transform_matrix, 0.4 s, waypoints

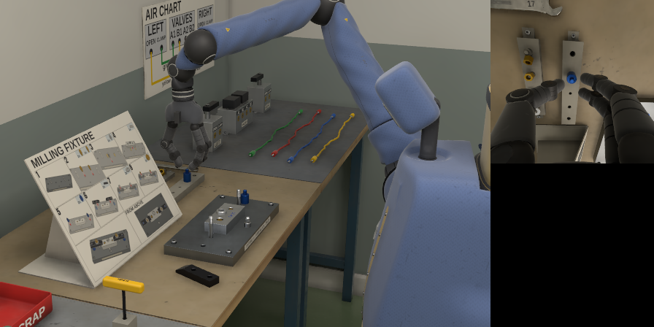R 699 -183 81, -5 1 -100, -99 14 5, 25, tips 0 -25 177, 15 23 178, -15 23 178. Base. Camera 133 1724 766, 19 -92 -33, -98 -21 2
matrix: -0.138 -0.989 -0.046 0.699 -0.990 0.138 0.006 -0.183 0.000 0.047 -0.999 0.081; gripper: 0.025; thumb: 0.000 -0.025 0.177; index: 0.015 0.023 0.178; middle: -0.015 0.023 0.178
base: 0.000 0.000 0.000

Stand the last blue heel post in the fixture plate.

matrix: -0.138 -0.990 -0.034 0.702 -0.990 0.138 0.002 -0.184 0.003 0.034 -0.999 0.071; gripper: 0.026; middle: -0.015 0.024 0.178
